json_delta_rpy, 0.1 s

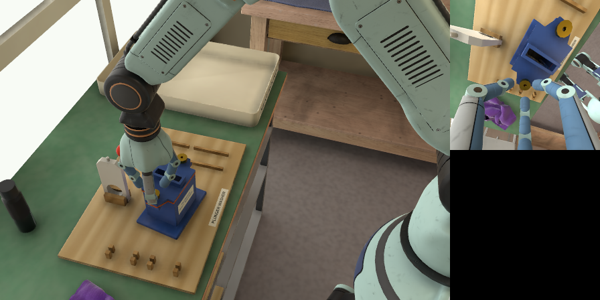R 443 181 146, 0 0 -100, -97 -25 0, 34, tips 0 -29 147, 20 12 147, -19 11 147. Base. Camera 4 525 814, 42 -55 -72, -79 -62 1

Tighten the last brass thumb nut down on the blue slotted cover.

{"arm": {"grip": 0.06, "thumb": {"thumb_x": 0.0, "thumb_y": 12.8, "thumb_z": -3.9}, "index": {"index_x": -13.0, "index_y": -7.0, "index_z": -7.0}, "middle": {"middle_x": 12.0, "middle_y": -7.0, "middle_z": -7.0}}}
